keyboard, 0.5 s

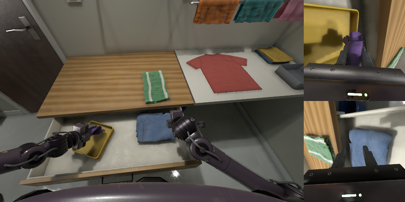R 111 560 312, 0 80 60, 11 60 -80, 41. L -319 631 294, 21 72 66, 22 -69 69, 27. Base. Head 0 52. Camera 1384, 0 79 61, 100 0 0

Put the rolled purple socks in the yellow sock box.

L> a1 f26 s5 x1
